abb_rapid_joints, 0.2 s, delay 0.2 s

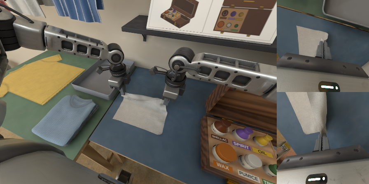R joints 83 14 -92 91 -97 85 -12, 425 9 114, 0 3 -100, 100 -1 0, 2. L joints 103 49 -122 104 95 -63 -38, 433 225 88, 1 -5 -100, 100 0 1, 2. Torso joints 424. Base. Head 20 48. Camera 114 27 495, 63 23 -74, 34 -94 0
T_ROB_R: MoveAbsJ [83.0,13.6,-91.7,90.7,-96.7,85.2,-12.3], vmax, fine, tool0;
T_ROB_R: g_MoveTo 1.8;
T_ROB_L: MoveAbsJ [102.7,48.5,-122.4,104.4,94.7,-63.2,-38.1], vmax, fine, tool0;
T_ROB_L: g_MoveTo 2.0;
Set_torso [423.5];
Set_base [0.0,0.0,0.0];
Set_head [20.0,47.9];

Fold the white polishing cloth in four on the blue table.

T_ROB_R: MoveAbsJ [81.2,14.8,-93.5,97.9,-98.9,84.5,-6.5], vmax, fine, tool0;
T_ROB_R: g_MoveTo 0.0;
T_ROB_L: MoveAbsJ [102.0,51.7,-124.0,110.6,90.1,-61.8,-33.8], vmax, fine, tool0;
T_ROB_L: g_MoveTo 0.0;
